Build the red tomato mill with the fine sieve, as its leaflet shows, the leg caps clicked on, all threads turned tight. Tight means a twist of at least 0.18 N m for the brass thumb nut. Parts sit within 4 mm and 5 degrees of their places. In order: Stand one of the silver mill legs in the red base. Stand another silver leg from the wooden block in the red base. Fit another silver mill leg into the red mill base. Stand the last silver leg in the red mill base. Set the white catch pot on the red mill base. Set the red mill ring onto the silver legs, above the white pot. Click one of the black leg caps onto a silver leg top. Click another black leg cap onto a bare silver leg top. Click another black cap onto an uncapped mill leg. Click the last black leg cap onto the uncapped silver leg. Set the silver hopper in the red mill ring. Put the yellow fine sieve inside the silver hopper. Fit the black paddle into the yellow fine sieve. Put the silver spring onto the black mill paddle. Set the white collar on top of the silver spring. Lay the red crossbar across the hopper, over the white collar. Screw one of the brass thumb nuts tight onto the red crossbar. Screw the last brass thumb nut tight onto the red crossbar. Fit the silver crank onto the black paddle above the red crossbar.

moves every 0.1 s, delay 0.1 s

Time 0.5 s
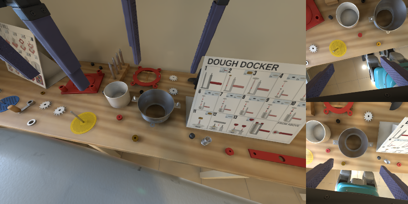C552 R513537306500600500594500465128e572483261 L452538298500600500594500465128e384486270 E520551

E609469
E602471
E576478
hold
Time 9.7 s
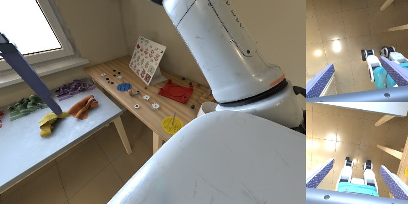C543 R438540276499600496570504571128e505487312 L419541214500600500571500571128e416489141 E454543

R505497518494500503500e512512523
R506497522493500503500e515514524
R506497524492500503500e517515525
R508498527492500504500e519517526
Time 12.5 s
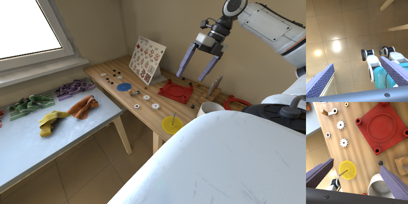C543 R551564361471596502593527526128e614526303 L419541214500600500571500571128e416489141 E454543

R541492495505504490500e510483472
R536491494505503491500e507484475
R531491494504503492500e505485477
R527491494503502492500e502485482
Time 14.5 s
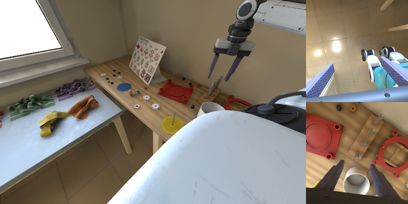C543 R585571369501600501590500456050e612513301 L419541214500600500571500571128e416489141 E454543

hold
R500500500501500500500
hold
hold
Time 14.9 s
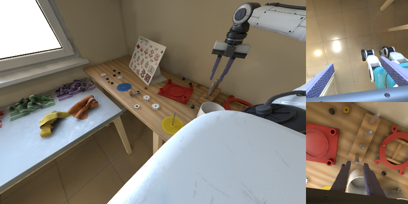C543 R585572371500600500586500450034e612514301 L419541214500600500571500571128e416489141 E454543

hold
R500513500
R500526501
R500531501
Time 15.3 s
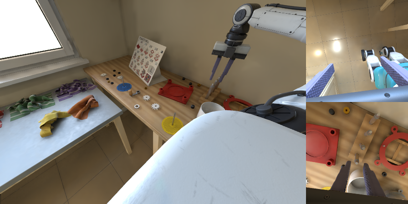C543 R585576371500600500587500450034e612514301 L419541214500600500571500571128e416489141 E454543

R500531500
R500529500
R500527500
R500522500
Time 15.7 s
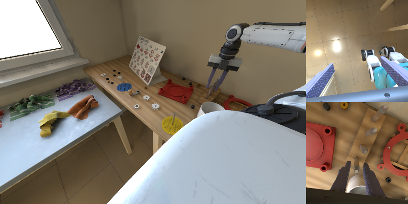C543 R585589371500600500587500450034e613516301 L419541214500600500571500571128e416489141 E454543

R500515500
R500507499
hold
hold
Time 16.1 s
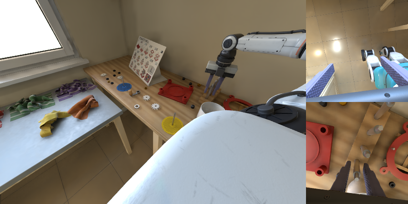C543 R585595371500600500587500450034e613516302 L419541214500600500571500571128e416489141 E454543

R500500500500500500466
hold
hold
hold
hold
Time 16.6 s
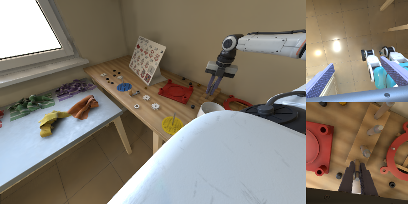C543 R585595371500600500587500450015e613516302 L419541214500600500571500571128e416489141 E454543

hold
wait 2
R500490500
R500479500
R500475501
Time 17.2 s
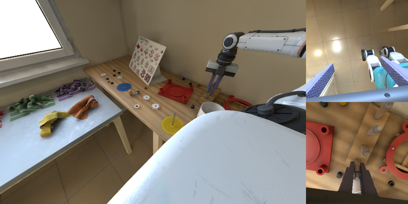C544 R585591371500600500587500450015e613516301 L419541214500600500571500571128e416489141 E454543

R500475501
R498470503
R496464508
R492461518500501500500
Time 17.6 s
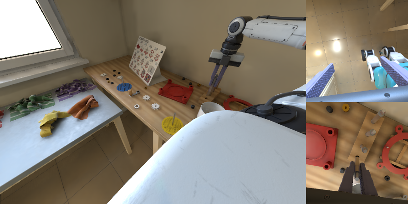C543 R585577373500600500587500450015e611515303 L419541214500600500571500571128e416489141 E454543

R487461528
R487471527
R490484522e483510527
R492489519500501499500e483503521
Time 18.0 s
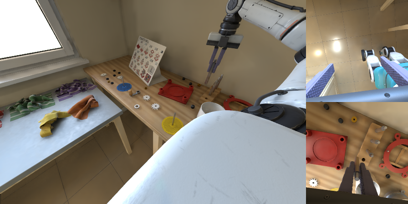C544 R580564383500600500586500449015e604519316 L419541214500600500571500571128e416489140 E454543

R492489518e483496516
R491490519e482487513
R490495522e479476510
R488503527e473474512
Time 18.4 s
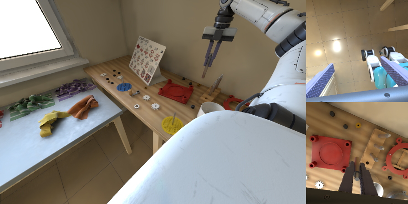C543 R576560392501600499586499448015e595513323 L419541214500600500571500571128e416489141 E454543

R486509530501501500500e467478515
R487521526e474490514
R492535517e490506510
R497541508501501501500e503514505
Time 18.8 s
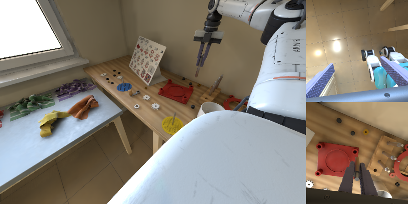C543 R571570402501600499585499448015e585509329 L419542214500600500571500571128e416489141 E454543

R500536503
R500523501
R500510499
hold
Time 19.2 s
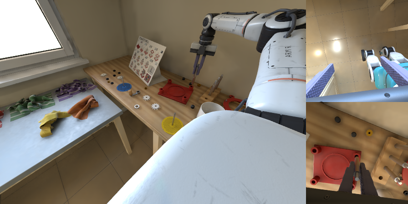C543 R571581403500600500585500447015e587513330 L419542214500600500571500571128e416489140 E454543

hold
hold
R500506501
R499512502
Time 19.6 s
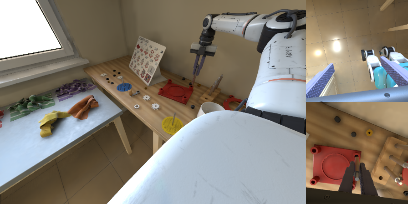C543 R571582403500600500585500447015e587514330 L419542214500600500571500571128e416489141 E454543

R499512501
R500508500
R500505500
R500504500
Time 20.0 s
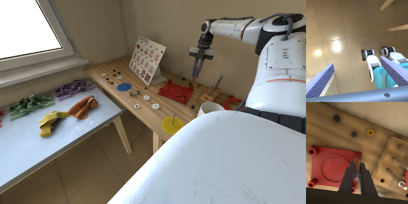C543 R571586403500600500585500447015e587515330 L419542214500600500571500571128e416489141 E454543

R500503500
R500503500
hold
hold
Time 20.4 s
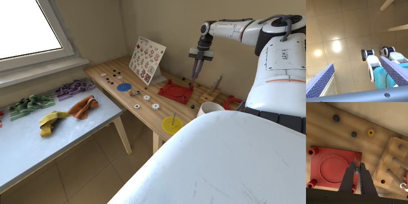C543 R571587404500600500585500447015e587516330 L419542214500600500571500571128e416489141 E454543

hold
R500506500
R500512500
R500514500
R500512500
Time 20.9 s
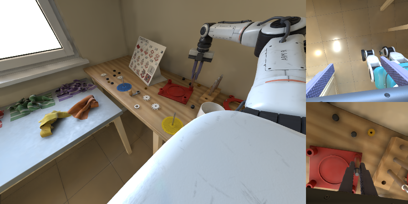C543 R571590404500600500585500447015e587517331 L419542214500600500571500571128e416489141 E454543

R500509500
R501510500
R501510500
hold
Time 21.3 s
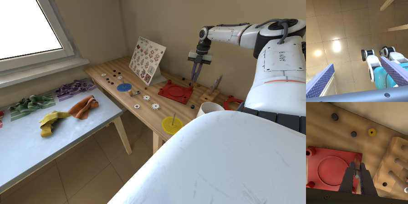C543 R571592404501600501585500447015e588518331 L419542214500600500571500571128e416489141 E454543

hold
R501505500500500500500
R501501500500500500519
R501500500
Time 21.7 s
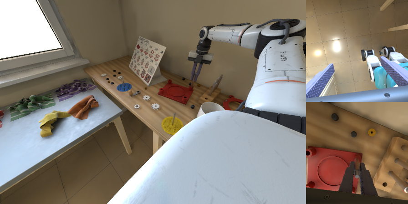C543 R571591403501600501585500447015e588517330 L419542214500600500571500571128e416489141 E454543

hold
R500500500
hold
hold
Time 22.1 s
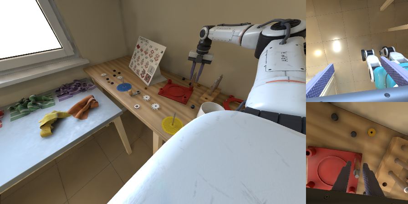C543 R571591403501600500585500447034e588518330 L419541214500600500571500571128e416489141 E454543

R500497500
R500486500
R500474500
R499465500
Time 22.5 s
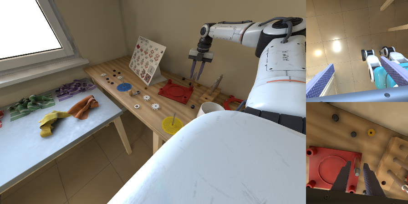C543 R571585403501600501585500447034e588515330 L419541214500600500571500571128e416489141 E454543

R501462499
R507463493
R515468486500499500500
R521483481e521500484
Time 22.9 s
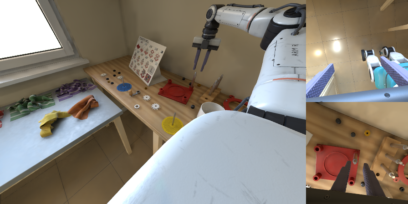C543 R574569400500600501585500448034e590511327 L419542214500600500571500571128e416489141 E454543

R523498478499499500500e524502481
R523505477e523499478
R525506474499499500500e523495474
R529506471499498500500e523493470
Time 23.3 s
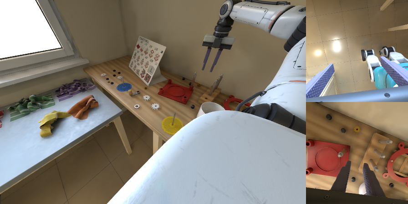C544 R584570390500600501586500449034e600510316 L419541214500600500571500571128e416489141 E454543

R527505473
R523505479
R514503487
R505501495
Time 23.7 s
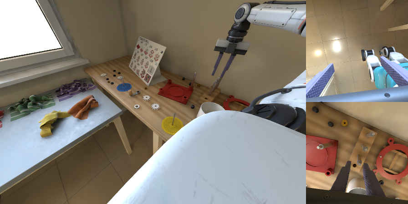C543 R594572381500600500587500450034e607508306 L419542214500600500571500571128e416489141 E454543

hold
hold
R501513499
R501526498
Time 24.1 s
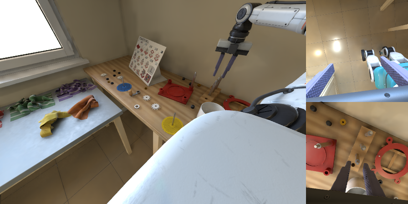C543 R594574380500600500587500450034e607508306 L419542214500600500571500571128e416489141 E454543

R500532499
R500531500
R500530500
R500528500
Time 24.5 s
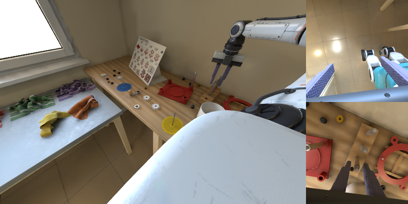C543 R594588380500600500587500450034e608511307 L419542214500600500571500571128e416489141 E454543

R500521500
R500514500
R500508500
hold
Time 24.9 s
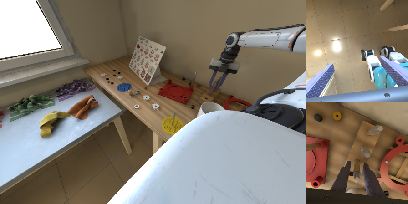C543 R594595380500600500587500450034e608513308 L419542214500600500571500571128e416489141 E454543

hold
R500499499500499500466
hold
R500500500
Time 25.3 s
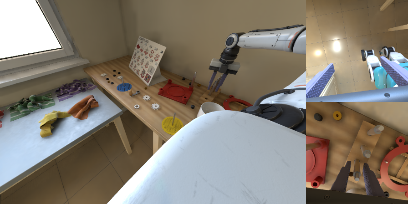C543 R594595380500600500587500451026e608513308 L419542214500600500571500571128e416489141 E454543

hold
hold
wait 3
R500491500
R500482500
